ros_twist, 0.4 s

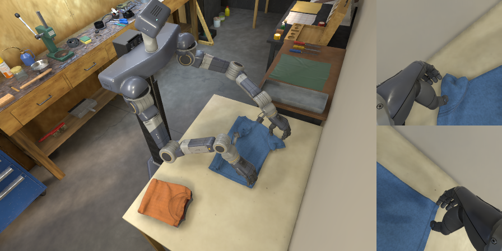R 614 -177 858, 2 -1 -100, 100 1 2, 42, tips 15 18 125, 21 75 125, 4 76 125, -13 76 121, -28 78 109. L 675 126 860, 2 0 -100, -100 0 -2, 42, tips 15 -18 125, 21 -76 125, 4 -75 125, -13 -76 122, -27 -78 109. Base. Camera 744 -729 1859, -41 53 -75, 85 51 -10

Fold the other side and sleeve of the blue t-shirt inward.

right_twist: {linear: {x: -0.005, y: 0.000, z: 0.004}, angular: {x: 0.00, y: 0.00, z: 0.00}}
right_gripper: {position: 0.042}
right_thumb: {thumb_x: 0.000, thumb_y: 0.000, thumb_z: 0.000}
right_index: {index_x: 0.000, index_y: 0.000, index_z: 0.000}
right_middle: {middle_x: 0.000, middle_y: 0.000, middle_z: 0.000}
right_ring: {ring_x: 0.000, ring_y: 0.000, ring_z: 0.000}
right_little: {little_x: 0.000, little_y: 0.000, little_z: 0.000}
left_twist: {linear: {x: -0.005, y: 0.000, z: 0.004}, angular: {x: 0.00, y: 0.00, z: 0.00}}
left_gripper: {position: 0.042}
left_thumb: {thumb_x: 0.000, thumb_y: 0.000, thumb_z: 0.000}
left_index: {index_x: 0.000, index_y: 0.000, index_z: 0.000}
left_middle: {middle_x: 0.000, middle_y: 0.000, middle_z: 0.000}
left_ring: {ring_x: 0.000, ring_y: 0.000, ring_z: 0.000}
left_little: {little_x: 0.000, little_y: 0.000, little_z: 0.000}
cmd_vel: {linear: {x: 0.074, y: 0.000}, angular: {z: 0.000}}
